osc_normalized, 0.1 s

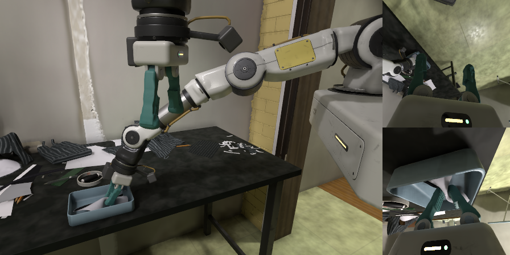R 643 -3 27, 34 27 -90, -69 72 -4, 7. L 401 154 330, 0 0 -100, 0 100 0, 72. Camera 270 434 405, 29 -91 -30, -95 -31 2

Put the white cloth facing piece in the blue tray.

[0.000, 0.000, 0.000, 0.000, 0.000, 0.000, 0.28, 0.000, 0.000, 0.000, 0.000, 0.000, 0.000, -1.00]
